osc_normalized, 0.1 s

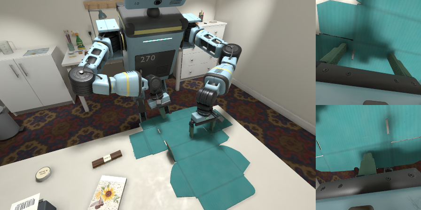R 395 -68 839, 22 19 -96, 1 -98 -19, 0. L 558 75 815, 10 0 -100, 0 -100 0, 110. Base. Camera 954 -304 1391, -74 27 -62, 36 93 -2

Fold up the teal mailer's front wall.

[-0.146, 0.010, -0.019, -0.018, -0.061, -0.012, 1.00, 0.000, 0.000, 0.000, 0.000, 0.000, 0.000, -1.00, 0.000, 0.000, 0.000]
